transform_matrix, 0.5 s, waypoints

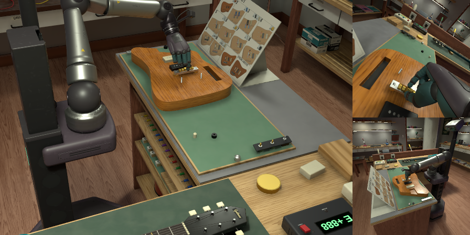R 496 115 946, 16 -13 -98, -5 -99 12, 2, tips 15 34 124, 16 59 126, 6 43 69, -10 41 61, -21 40 56. Base. Camera -184 -1321 1831, 33 74 -58, 92 -39 2
matrix: 0.987 -0.045 0.155 0.496 -0.025 -0.991 -0.130 0.115 0.160 0.125 -0.979 0.946; gripper: 0.002; thumb: 0.015 0.034 0.124; index: 0.016 0.059 0.126; middle: 0.006 0.043 0.069; ring: -0.010 0.041 0.061; little: -0.021 0.040 0.056
base: 0.000 0.000 0.000

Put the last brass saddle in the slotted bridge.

matrix: 0.987 -0.045 0.155 0.496 -0.025 -0.991 -0.131 0.116 0.159 0.125 -0.979 0.944; gripper: 0.001; thumb: 0.016 0.039 0.123; index: 0.017 0.053 0.124
